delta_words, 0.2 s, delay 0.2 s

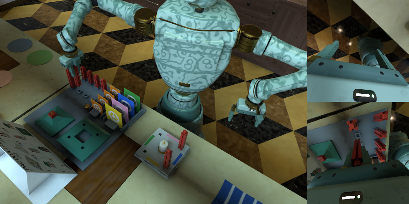R -364 846 948, -1 100 -1, 61 1 79, 22. L 450 861 675, 0 100 1, -97 -1 23, 110. Base. Camera 1009, 3 74 67, 100 -5 0

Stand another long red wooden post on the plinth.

R right 56 up 55 near 57 tipaway 0 close 22 L right 0 B500500500
